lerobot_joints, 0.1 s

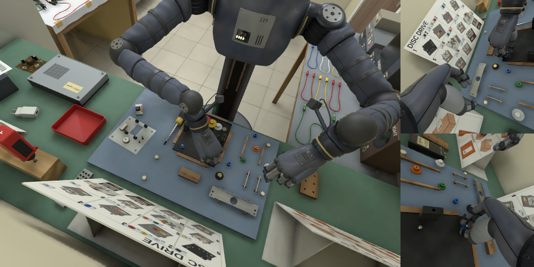R joints 64 35 -77 105 58 -55 18, 519 -21 34, 2 3 -100, 61 79 4, 5, tips 15 34 125, 24 54 126, 6 54 125, -10 43 57, -21 42 52. L joints 68 46 -55 97 82 -74 -8, 575 170 165, 0 0 -100, -61 79 0, 35, tips 15 -22 125, 24 -72 126, 7 -72 125, -9 -40 66, -21 -39 60. Torso joints 654. Camera 869 -32 708, -54 -6 -84, -26 96 10
{"right_j1.pos": 64.3, "right_j2.pos": 34.8, "right_j3.pos": -77.2, "right_j4.pos": 104.9, "right_j5.pos": 58.1, "right_j6.pos": -55.2, "right_j7.pos": 17.7, "right_grip.pos": 5, "right_thumb_x.pos": 15.2, "right_thumb_y.pos": 33.6, "right_thumb_z.pos": 124.7, "right_index_x.pos": 23.7, "right_index_y.pos": 53.7, "right_index_z.pos": 125.5, "right_middle_x.pos": 5.7, "right_middle_y.pos": 54.0, "right_middle_z.pos": 125.4, "right_ring_x.pos": -10.0, "right_ring_y.pos": 42.8, "right_ring_z.pos": 56.9, "right_little_x.pos": -21.3, "right_little_y.pos": 41.5, "right_little_z.pos": 51.6, "left_j1.pos": 68.3, "left_j2.pos": 45.7, "left_j3.pos": -54.6, "left_j4.pos": 96.9, "left_j5.pos": 81.7, "left_j6.pos": -74.1, "left_j7.pos": -8.0, "left_grip.pos": 36, "left_thumb_x.pos": 15.0, "left_thumb_y.pos": -22.1, "left_thumb_z.pos": 124.6, "left_index_x.pos": 23.7, "left_index_y.pos": -72.1, "left_index_z.pos": 125.8, "left_middle_x.pos": 6.7, "left_middle_y.pos": -71.7, "left_middle_z.pos": 125.1, "left_ring_x.pos": -9.5, "left_ring_y.pos": -40.1, "left_ring_z.pos": 66.4, "left_little_x.pos": -21.0, "left_little_y.pos": -39.0, "left_little_z.pos": 59.7, "t1.pos": 653.5}

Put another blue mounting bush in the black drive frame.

{"right_j1.pos": 64.3, "right_j2.pos": 34.8, "right_j3.pos": -77.2, "right_j4.pos": 105.0, "right_j5.pos": 58.1, "right_j6.pos": -55.2, "right_j7.pos": 17.7, "right_grip.pos": 7, "right_thumb_x.pos": 15.1, "right_thumb_y.pos": 32.0, "right_thumb_z.pos": 124.7, "right_index_x.pos": 23.4, "right_index_y.pos": 55.3, "right_index_z.pos": 125.6, "right_middle_x.pos": 5.7, "right_middle_y.pos": 55.6, "right_middle_z.pos": 125.6, "right_ring_x.pos": -10.3, "right_ring_y.pos": 42.7, "right_ring_z.pos": 57.3, "right_little_x.pos": -21.3, "right_little_y.pos": 41.0, "right_little_z.pos": 52.3, "left_j1.pos": 68.3, "left_j2.pos": 45.7, "left_j3.pos": -54.6, "left_j4.pos": 96.9, "left_j5.pos": 81.7, "left_j6.pos": -74.1, "left_j7.pos": -8.0, "left_grip.pos": 37, "left_thumb_x.pos": 14.9, "left_thumb_y.pos": -22.1, "left_thumb_z.pos": 124.6, "left_index_x.pos": 23.6, "left_index_y.pos": -72.0, "left_index_z.pos": 125.8, "left_middle_x.pos": 6.7, "left_middle_y.pos": -71.6, "left_middle_z.pos": 125.1, "left_ring_x.pos": -9.5, "left_ring_y.pos": -40.2, "left_ring_z.pos": 66.5, "left_little_x.pos": -20.8, "left_little_y.pos": -39.0, "left_little_z.pos": 59.8, "t1.pos": 653.5}
